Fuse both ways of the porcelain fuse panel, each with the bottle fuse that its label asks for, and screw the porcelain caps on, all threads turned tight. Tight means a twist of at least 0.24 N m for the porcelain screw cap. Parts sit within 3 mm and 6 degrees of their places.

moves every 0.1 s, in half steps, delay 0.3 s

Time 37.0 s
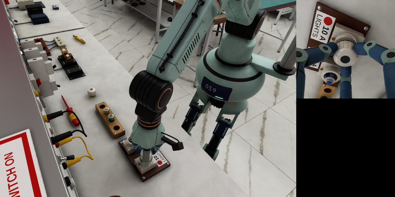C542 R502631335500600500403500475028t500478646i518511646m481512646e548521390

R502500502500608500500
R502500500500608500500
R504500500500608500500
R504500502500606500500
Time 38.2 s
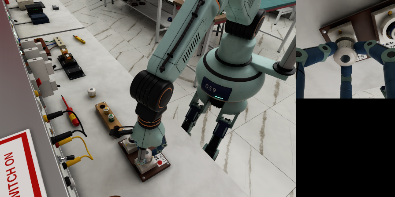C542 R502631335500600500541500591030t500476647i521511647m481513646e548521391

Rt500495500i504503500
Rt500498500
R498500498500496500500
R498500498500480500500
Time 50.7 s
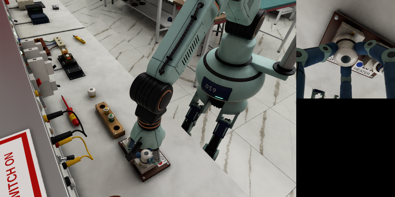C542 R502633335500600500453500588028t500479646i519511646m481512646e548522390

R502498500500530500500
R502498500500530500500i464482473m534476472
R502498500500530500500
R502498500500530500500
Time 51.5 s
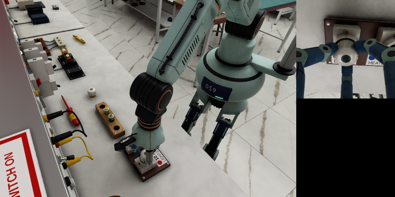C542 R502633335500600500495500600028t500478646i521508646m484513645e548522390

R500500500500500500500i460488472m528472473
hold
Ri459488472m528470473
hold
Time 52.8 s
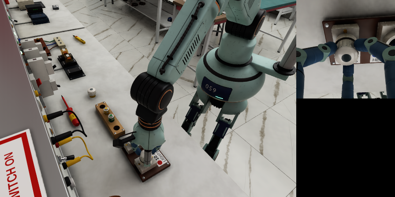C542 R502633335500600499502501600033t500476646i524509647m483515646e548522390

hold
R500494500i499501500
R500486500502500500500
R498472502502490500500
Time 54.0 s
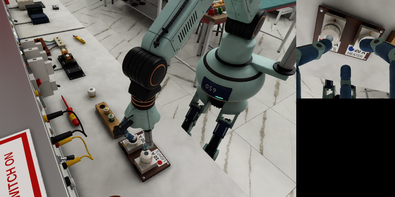C542 R495619345500600500450500586047t500469647i527516646m473516647e547513399

R452498566500422500500
R452500566500422498500
R452500568502420498500
R452500568502420500500
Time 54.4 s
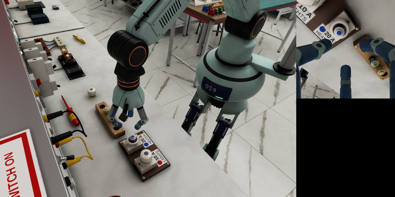C542 R485618359500600500410500544047t500469647i527516646m473516647e543511406

R452500566500422500500
R454502566500422500500
R452500566502422500500
R452500566502422500500
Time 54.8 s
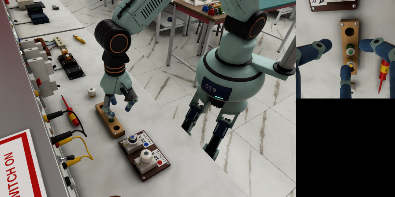C542 R475618374500600500401500486047t500469647i527516646m473516647e538511412

R452500566500422500500
R454500566500422500500
R454500566500422500500
R452504566500422500500
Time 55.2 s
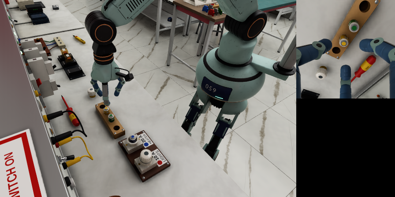C542 R464618389500600500426500433047t500469647i527516646m473516647e533513419

R452506566502420500500
R454512566502422500500
R454520564500422500500
R458528558500422500500
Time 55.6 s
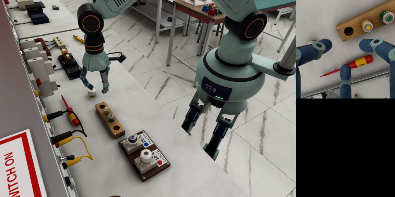C542 R454618403500600499475499403047t500469647i527516646m473516647e527517425

R466538550500422500500
R474542536500422500500
R484542522500422502500
R492536512500434502500
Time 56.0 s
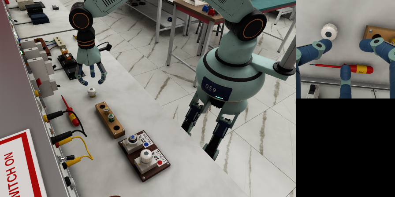C542 R445623417501600499534499406047t500469647i527516646m473516647e520524431

R498526504500452500500
R500514502500474500500
R500506500500490500500
hold
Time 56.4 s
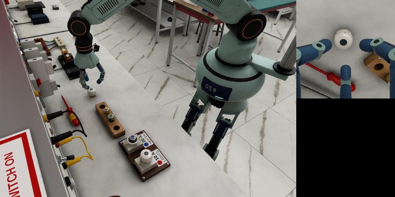C542 R442631421500600499576499435047t500469647i527516646m473516647e517529433

hold
R500500500
R498506500
R496514502500500502500
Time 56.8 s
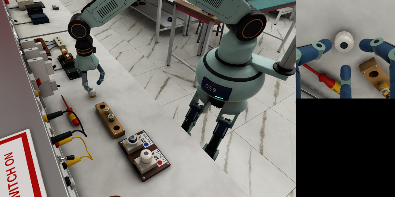C542 R442633421501600499581499442047t500469647i527516646m473516647e517530432

R496524502
R498532502
R500532500
R500526500t500506500i495497500m505497500
R500518500t500512500i490494500m510494500
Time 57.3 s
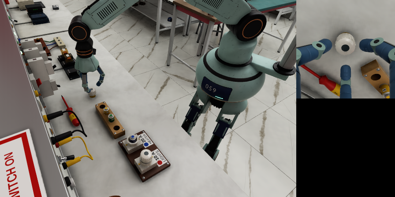C542 R441636422500600499581500442047t500469647i527516646m473516647e516533432

R500512500t500508500i493496500m507496500
Rt500507498i492495497m509495497
R500502500t500513493i484490491m518490490
Rt500522489i474485484m527484483
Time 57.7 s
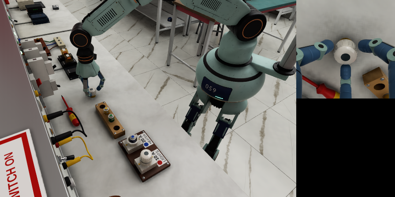C542 R441642422500600499581500442034t500476647i522513647m478513647e514535432

Rt500520490i476487486m524485485
Rt500515493i482490490m518488490
hold
R500498500
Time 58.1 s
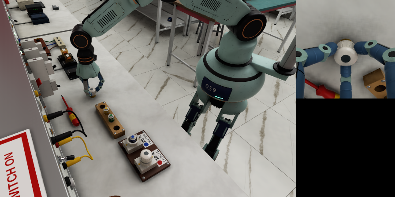C542 R441642422500600499581500442028t500478646i519511645m481512646e514535432

R500490500
R500478500502498500500
R502460498502492500500
R504446492500486498500
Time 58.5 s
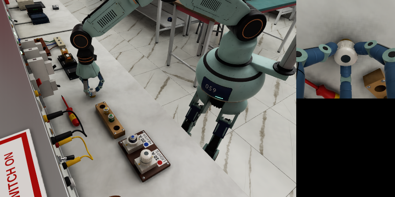C542 R441642422500600499581500442029t500478646i519511645m480512646e515535432

R514430480500478498500
R526424464500472500500
R542434444500468500500
R554450428500466498500
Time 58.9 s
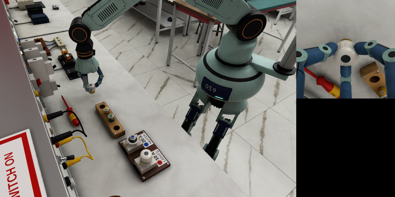C542 R442632421500600500586500448029t500478646i519511645m480512646e518528431

R558468420500468498500
R560482416500468500500
R564492414500468500500i483489491
R564498414500468498500
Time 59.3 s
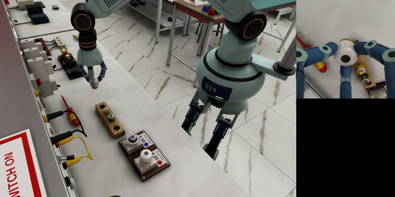C542 R451619407500600500595500470029t500478646i519511645m480512646e527517425

R564500412500468498500m518488490
R564500414500468498500
R564500416498468500500
R562500414498468500500
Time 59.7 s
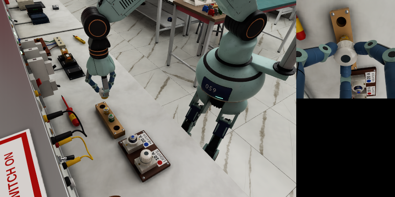C542 R465618388500600501600500494029t500478646i519511645m480512646e535512416

R564504414500468498500t500516493i481489490m519487489
R562508416500468498500t500515493i482489491m518488490
R554512426498466500500
R544516440498468500500
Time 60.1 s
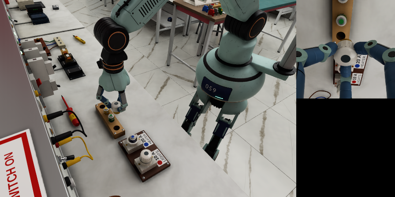C542 R479618370500600500598500519029t500478646i519511645m480511646e542511408

R530520462500476498500t500516492i481488489m519487489
R516520480500484498500t500515493i482489490m518488490
R506512492
hold
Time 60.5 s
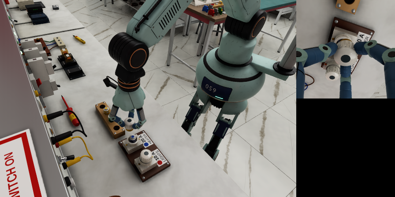C542 R490621355500600500591500541029t500478646i519511646m480511646e545513402

hold
hold
R498502500
R498504500
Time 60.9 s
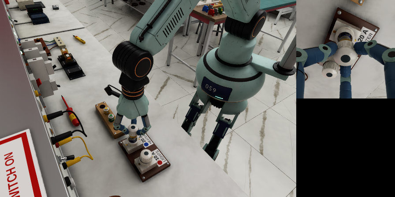C542 R491623353500600500589500546029t500478646i519511645m480511646e545514401

R498508500
R498510500
R500510500
R500510500
R500512500
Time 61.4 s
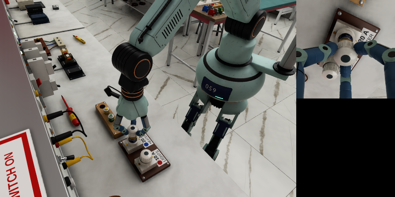C542 R490625353500600500589499546029t500478646i519511645m480511646e544515400

R500512500
R500510500
R500510500
R500510500
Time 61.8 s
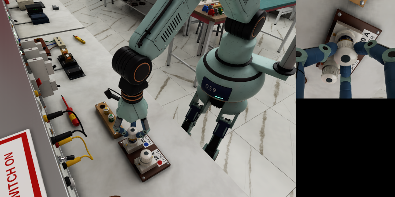C542 R490627353500600500589499546029t500478646i519511645m480511646e543516400

R500508500
R500506500
R502506500
R500504500
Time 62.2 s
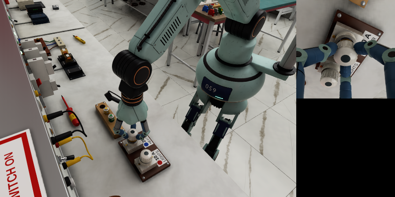C542 R490629353500600500589499546029t500478646i519511645m480511646e543517399

R500506500t500516492i481488489m519486489
R500508500t500519491i479486487m522485487
R500510500500500500500t500521490i476485485m524483485
Rt500522489i475484484m525483483
R500500500
Rm525483484
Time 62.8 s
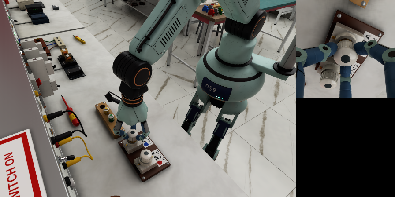C542 R490630353500600500589500546028t500478646i519511645m480511646e543517399

hold
hold
hold
hold
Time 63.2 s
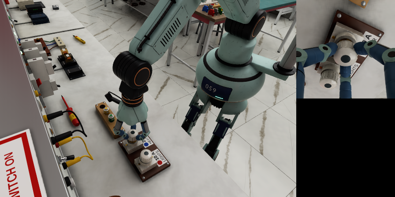C542 R491630353500600500589500546028t500478646i519511645m480511645e543517399

R500502500500516500500t500516493i482488490m519487490
R500502500500536500500t500515493i483489491m517487491
R500502500500564500500t500516493i482488490m518486490
R502502500500590502500t500519491i479487488m521485487
R502502500500602502500t500521490i476485486m524483485
R502502500500606500500t500522488i475485484m525483483
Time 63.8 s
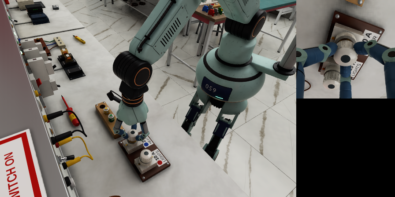C542 R491630353500600500596500529029t500478646i519511645m480511646e543517399

R502502500500606500500m525483484
R502502500500604500500
R502502500500602500500
R502502500500604500500
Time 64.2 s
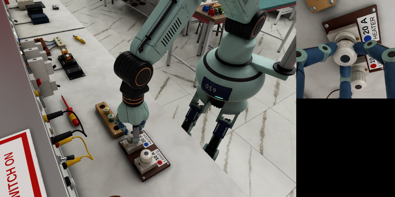C542 R491630353500600500589500454028t500478646i519510645m480511646e543517399

R502502500500604500500
R502502500500604500500
R502502500500604500500
R502502500500606500500
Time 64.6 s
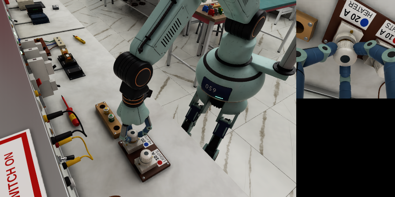C542 R491630353500600500531500405028t500478645i518511645m480510646e543517399

R502502500500604500500t500522489i477484485
R502502498500602502500
R502502498500604502500
R502502498498604500500
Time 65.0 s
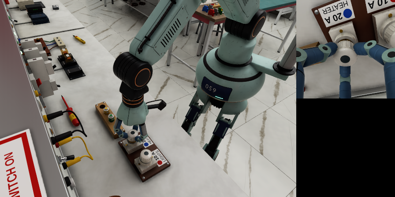C542 R491630353500600500454500411028t500478645i518511645m480511646e543517399

R502502498498604500500
R502502498500604500500
R502502498500606500500
R502502498500604500500
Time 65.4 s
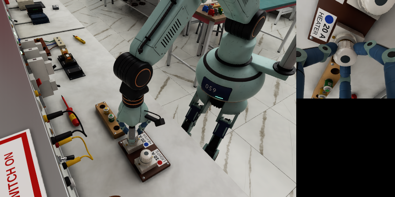C542 R491630353500600500405500469028t500478645i519511645m480511646e543517399

R502502498500604500500
R502502498500604502500
R502502498500604502500
R502502498500604500500
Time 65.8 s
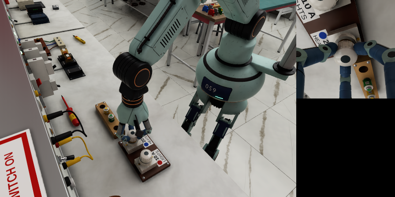C542 R491630353500600500411500546028t500478645i519511645m480511646e543518399

R500502498498604500500
R500502498500604502500
R500502498500604502500
R500502498500600500500t500516492i481487489m519486488
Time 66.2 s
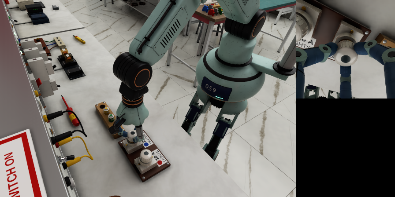C542 R490630353500600500469500595028t500478645i519511645m480511646e543517399

R500502498500580500500t500506498i493495497m507495497
R500502498500556502500t500499500i501501500m499500500
R500502498500528502500t500497500i502502500m497501500
Rt500496500i503502500m496501500
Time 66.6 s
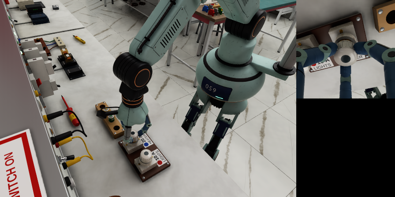C542 R490631353500600500542500591028t500478645i519511645m480511646e543518399

Rm497501500
R500500500
R500500500500496500500t500499500i501501500m499501500
R500500500500480500500t500498500i501501500m499501500
